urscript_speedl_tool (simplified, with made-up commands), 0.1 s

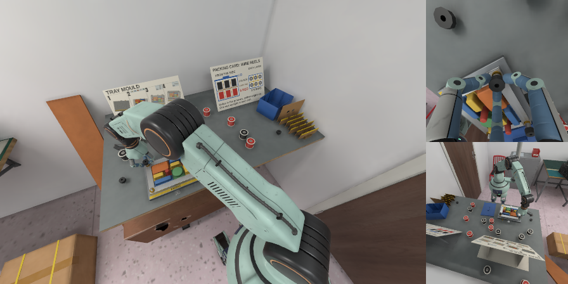R -343 633 366, 1 100 -1, 58 0 82, 24, tips 0 -21 145, 17 10 145, -17 10 145. Base. Head -25 52. Camera 1521, 0 79 62, 100 0 0

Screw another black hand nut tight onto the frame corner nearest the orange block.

speedl(in_tool([0.000, 0.000, 0.000, 0.02, -0.01, 2.10]), a=5)
rq_move(238)
set_thumb([0.000, 0.000, 0.000])
set_index([0.000, 0.000, 0.000])
set_middle([0.000, 0.000, 0.000])
set_base([0.000, 0.000, 0.00])
set_head([0.00, 0.00])
